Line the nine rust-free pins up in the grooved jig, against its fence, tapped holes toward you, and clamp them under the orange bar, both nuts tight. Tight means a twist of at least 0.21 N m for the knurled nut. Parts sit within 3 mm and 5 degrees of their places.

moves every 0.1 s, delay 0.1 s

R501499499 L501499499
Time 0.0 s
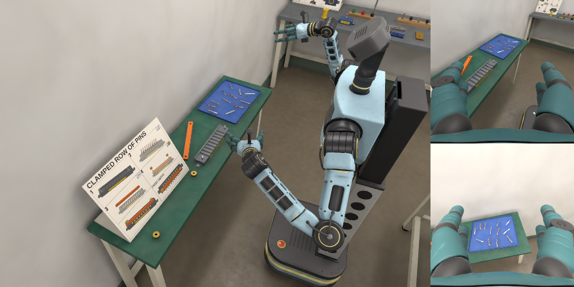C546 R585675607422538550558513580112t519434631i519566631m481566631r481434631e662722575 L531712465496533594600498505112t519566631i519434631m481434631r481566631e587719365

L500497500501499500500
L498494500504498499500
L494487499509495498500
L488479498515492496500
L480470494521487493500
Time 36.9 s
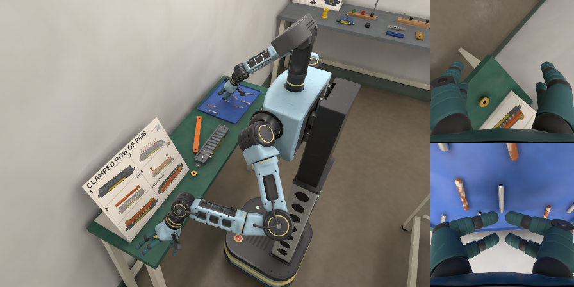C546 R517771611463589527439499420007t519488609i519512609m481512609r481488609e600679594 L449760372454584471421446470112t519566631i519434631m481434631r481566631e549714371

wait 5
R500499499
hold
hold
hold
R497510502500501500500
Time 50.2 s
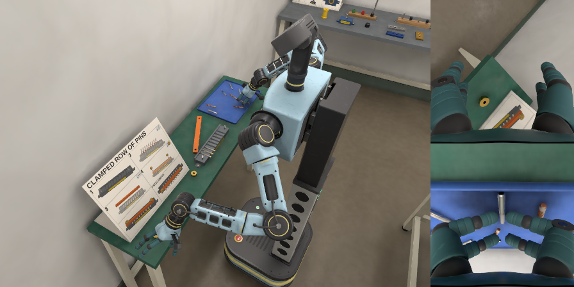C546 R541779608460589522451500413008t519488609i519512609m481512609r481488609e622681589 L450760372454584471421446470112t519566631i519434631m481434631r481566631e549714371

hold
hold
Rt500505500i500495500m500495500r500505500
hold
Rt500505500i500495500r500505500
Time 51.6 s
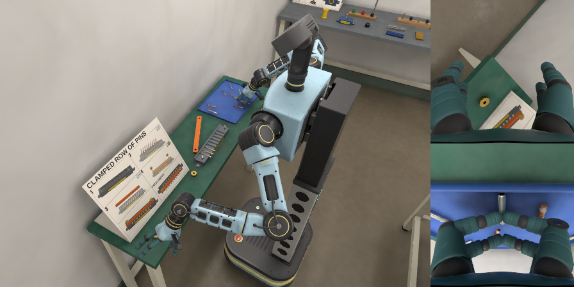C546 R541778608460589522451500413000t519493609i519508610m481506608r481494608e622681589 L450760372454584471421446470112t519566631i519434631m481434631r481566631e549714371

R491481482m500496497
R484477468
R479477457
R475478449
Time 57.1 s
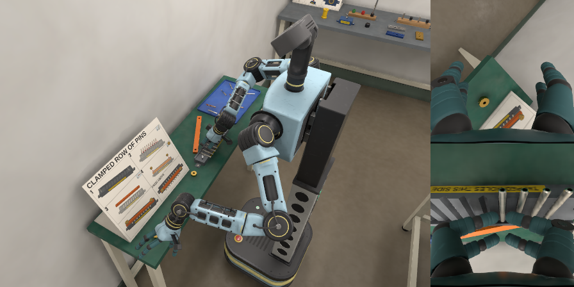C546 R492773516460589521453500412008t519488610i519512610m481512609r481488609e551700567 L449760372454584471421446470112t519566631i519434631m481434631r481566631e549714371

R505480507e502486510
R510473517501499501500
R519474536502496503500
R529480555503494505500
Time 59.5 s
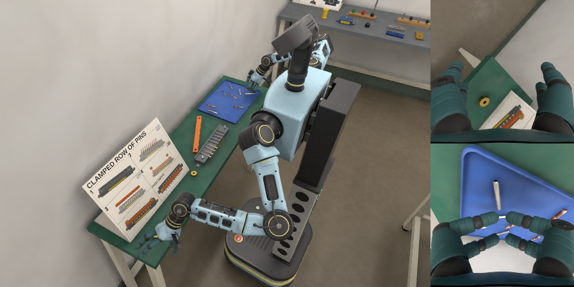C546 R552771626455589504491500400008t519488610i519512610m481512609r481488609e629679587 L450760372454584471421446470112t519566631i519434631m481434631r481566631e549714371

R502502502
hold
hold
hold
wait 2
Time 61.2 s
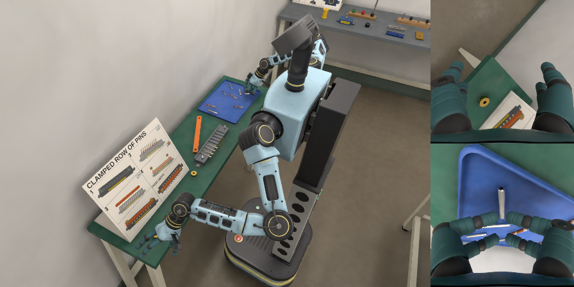C546 R549777626454589503493500400008t519488610i519512610m481512609r481488609e624681588 L450760372454584471421446470112t519566631i519434631m481434631r481566631e549714371

hold
hold
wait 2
Rt500505499i500494499m500495500r500505500
hold
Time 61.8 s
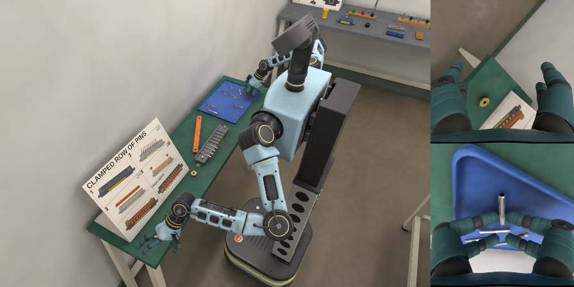C546 R549779626454589503494500400008t519488610i519512610m481512609r481488609e622681589 L450760372454584471421446470112t519566631i519434631m481434631r481566631e549714371

Rt500505500m500495500r500505500
R500499499t500500501i500500499m500495500r500505500
Rt500501499i500497498m500498498r500502498
Rt500502497i500496497m500498497r500502497
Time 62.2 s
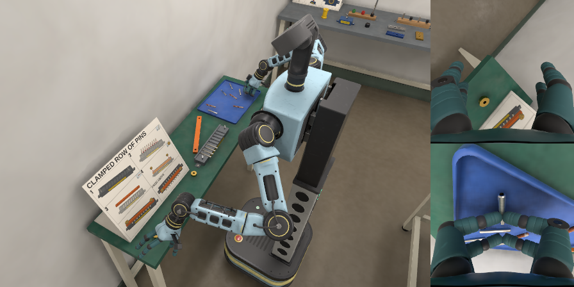C546 R549779626454589503494500400000t519492610i519508609m481507609r481493609e622681589 L450760372454584471421446470112t519566631i519434631m481434631r481566631e549714371

Rt500504498i500495498m500497497r500503497
hold
Rt500504498i500495498m500496498r500504498
R500496499i500494496
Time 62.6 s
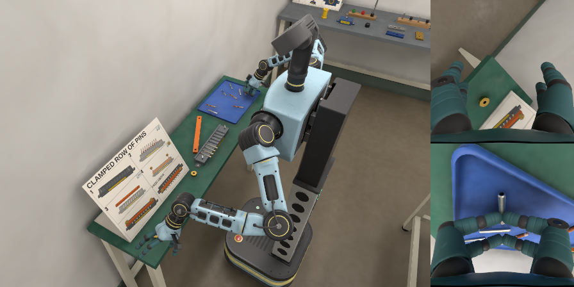C546 R549779626454589503494500400000t519493609i519508609m481506608r481494608e622681589 L450760372454584471421446470112t519566631i519434631m481434631r481566631e549714371

R499492498t500504497m500495497r500505497
R496487491500501500500i500493495
R492482482500502500500i500494496m500496497r500504497
R486480469500504500500
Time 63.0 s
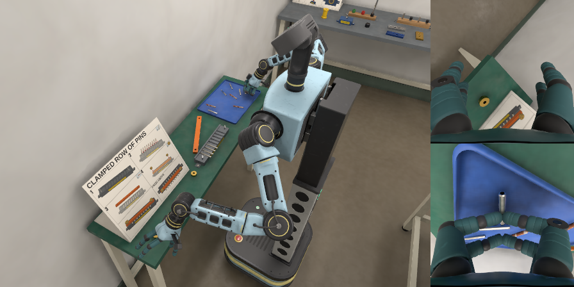C546 R548776625455589503493500400000t519493609i519507609m481506608r481494608e624681589 L450760372454584471421446470112t519566631i519434631m481434631r481566631e549714371

R481479458500505500500
R477480451500505500500
R475481447500506500500i500493496m500495497r500505497
R474483446500506500500i500494497m500496498r500504498
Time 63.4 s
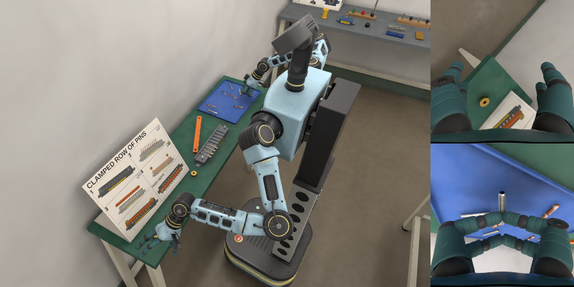C546 R543771614455589505489500401000t519493609i519507609m481506608r481494608e627680587 L450760372454584471421446470112t519566631i519434631m481434631r481566631e549714371

R474485445500506500500
R474487445500506501500
R474489445500506501500m500496497r500504497
R473489445500507501500
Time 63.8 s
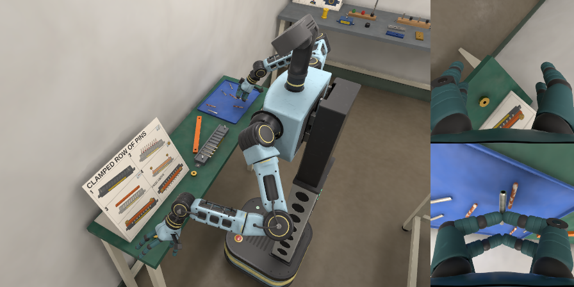C546 R534766595456589509482500402000t519493609i519507610m481506609r481494609e624680589 L450760372454584471421446470112t519566631i519434631m481434631r481566631e549714371

R473490444500507501500e466500511
R473491444499507501500i500494495e460502510
R474492444499506500500i500493494m500495496r500505496
R475494444499506500500t500505496i500491493m500494495r500506495
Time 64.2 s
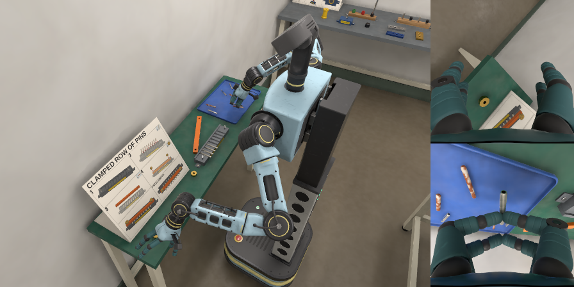C546 R526763580456589512475501403000t519493609i519507610m481506608r481494608e616680591 L450760372454584471421446470112t519566631i519434631m481434631r481566631e549714371

R474494444500506500500t500506495i500490492m500493494r500507494
R474495444500506501500i500489491m500492494r500508494
R474496444500506501500t500507494i500488490m500491493r500509493
R474497443500506501500t500507495e434512490
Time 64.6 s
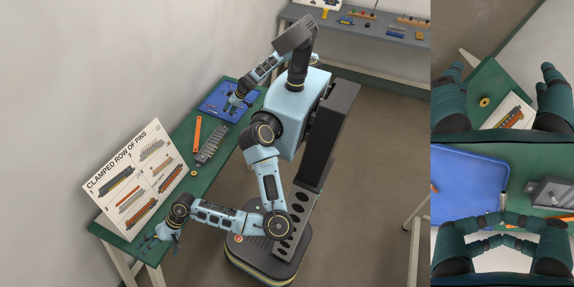C546 R517761563457589514469500405000t519493609i519507610m481505608r481494608e600683593 L450760372454584471421446470112t519566631i519434631m481434631r481566631e549714371

R474498443500506500500
R474499443500506500500
R475501444499506500500
R475503444499506501500t500505497i500491493m500494496r500506496
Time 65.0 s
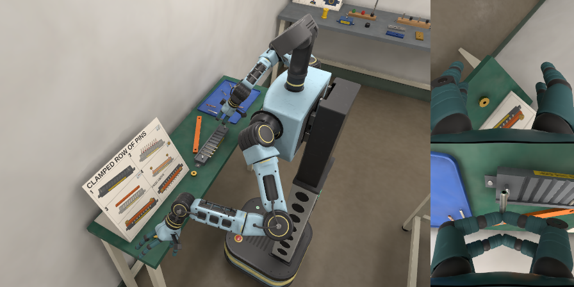C546 R508761545459589518462501407000t519493609i519507610m481505608r481495608e579687590 L449760372454584471421446470112t519566631i519434631m481434631r481566631e549714371

R476505445499506501500t500503498i500494495m500497498r500503498
R478508448500506501500m500496498r500504498e450517462
R480510455500505501500t500504497i500492493m500495496r500505496
R487512468t500505496i500491492m500494495r500506495
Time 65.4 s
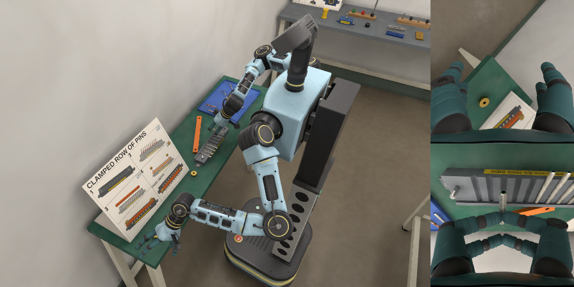C546 R499763527460589520455500411000t519493609i519507610m481506608r481494608e558694577 L449760372454584471421446470112t519566631i519434631m481434631r481566631e549713371

R493512481t500506496i500490492m500493494r500507494
R498509491i500489491m500492494r500508494
Ri500490492m500493495r500507495
Rt500504498i500493495m500496498r500504498
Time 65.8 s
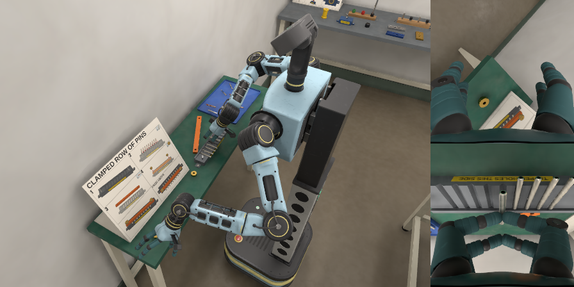C546 R496767520460589521453500412000t519493609i519507610m481505608r481494608e554697573 L449760372454584471421446470112t519566631i519434631m481434631r481566631e549713371

Rt500503498i500494495m500497498r500503498
R501500500500501500500
hold
hold
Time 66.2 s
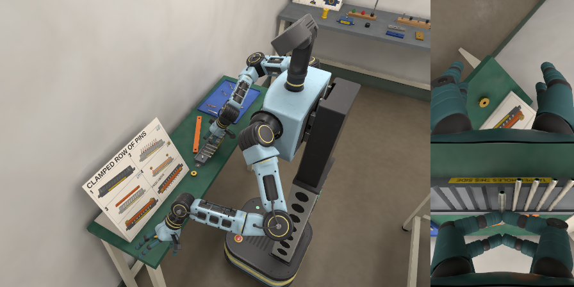C546 R496767520460589521453500412000t519493609i519507610m481506608r481494608e554697572 L449760372454584471421446470112t519566631i519434631m481434631r481566631e549713371

R501508501
R501517501
R501520501
R500516500
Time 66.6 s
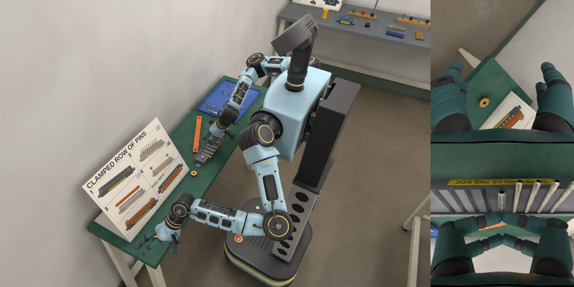C546 R496769520460589522453500412000t519493609i519507610m481506608r481494608e554698572 L449760372454584471421446470112t519566631i519434631m481434631r481566631e549713371

R499509501t500504497i500493494m500495496r500505496
R498504502i500494495m500496497r500504497
R498501502
hold
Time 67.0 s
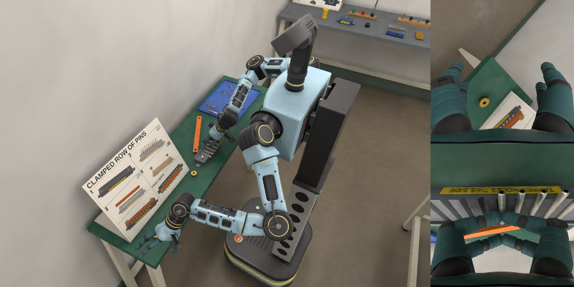C546 R495773520460589522453500412000t519493609i519507609m481506608r481494608e554700571 L449760372454584471421446470112t519566631i519434631m481434631r481566631e549713371

Ri500493495m500495497r500505497
Rt500505497i500492494m500494496r500506496
Rt500505496i500491493m500493495r500507495
Rt500506495i500490492m500492494r500508494
R501500500t500507495i500489491m500491493r500509493
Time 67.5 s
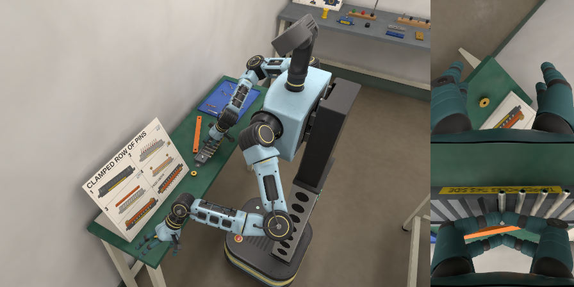C546 R495773520460589522453500412000t519493609i519507609m481506608r481494608e554700571 L450760372454584471421446470112t519566631i519434631m481434631r481566631e549713371

hold
hold
hold
hold
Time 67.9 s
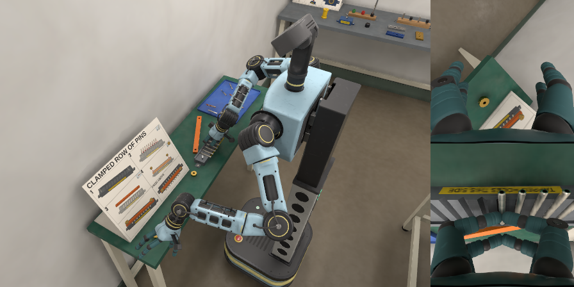C546 R495773520460589522453500412000t519493609i519507609m481505608r481495608e554700571 L449760372454584471421446470112t519566631i519434631m481434631r481566631e549713371

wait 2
Rm500492493r500508493
Rm500494494r500506494
Rt500503498i500495496m500498497r500502497
Rt500499500i500501500m500503500r500497500
Rt500497500i500503500m500505501r500495501
Rt500495500i500505500m500507501r500493501
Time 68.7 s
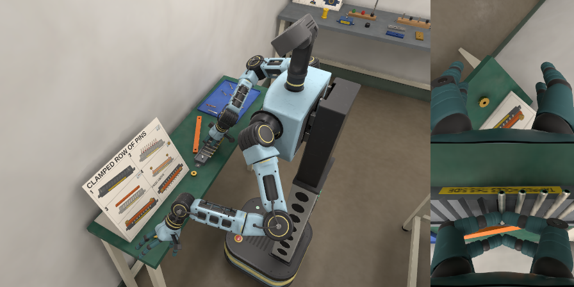C546 R495773520460589522453500412000t519492609i519507609m481507608r481493608e554700571 L449760372454584471421446470112t519566631i519434631m481434631r481566631e549713371

hold
hold
hold
hold
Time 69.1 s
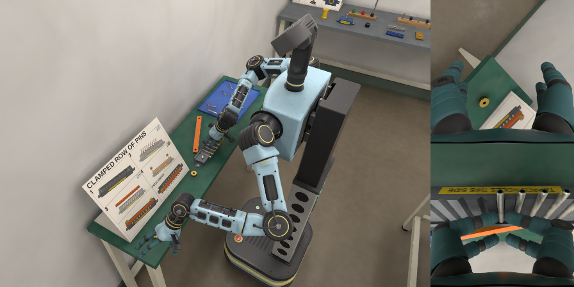C546 R495773520460589522453500412008t519488609i519512609m481513609r481487609e554700571 L449760372454584471421446470112t519566631i519434631m481434631r481566631e549713371

R501496501
R500491501r500501501
R500482506500501500500m500499501
R502474514500502500500
R505473532501505502500r500501500
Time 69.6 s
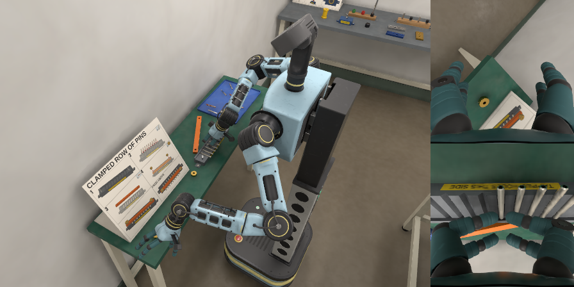C546 R495770521460589522452500412008t519488609i519512609m481513609r481487609e555698573 L449760372454584471421446470112t519566631i519434631m481434631r481566631e549713371

R509477554503508504500
R513484571505511507500
R515490580507512510500e547484535
R516494583508513512500
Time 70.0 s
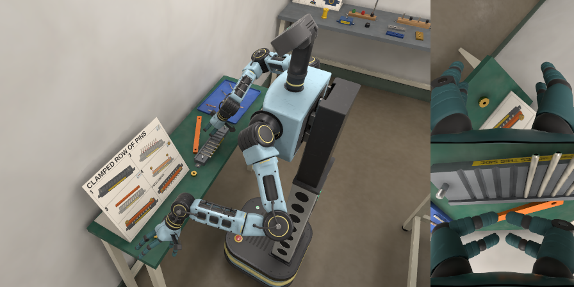C546 R497764534459587526447500415008t519488609i519512609m481512609r481488609e562694580 L449760372454584471421446470112t519566631i519434631m481434631r481566631e549713371

R516497584509513512500
R516498585508513510500
R516500585507513508500
R516501586504513504500e543487513
